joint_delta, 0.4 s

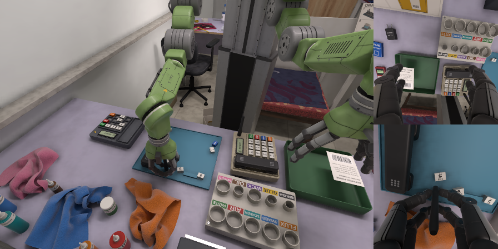R joints -26 41 -3 46 148 102 50, 570 44 36, 0 0 -100, -57 82 0, 10, tips 18 -13 146, 18 13 146, -18 4 146, -18 -6 146. L joints 37 -24 82 56 117 151 -165, 393 430 217, 0 0 -100, 42 -91 0, 126, tips 18 74 147, 18 -74 147, -18 -74 147, -18 74 147. Torso joints 782. Base. Camera 805 339 579, -57 -47 -68, -61 79 -3

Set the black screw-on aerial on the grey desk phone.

R522438568591431639399490t500516493i500477489m500478487r500522488 L500498501501500500500500 B500500500
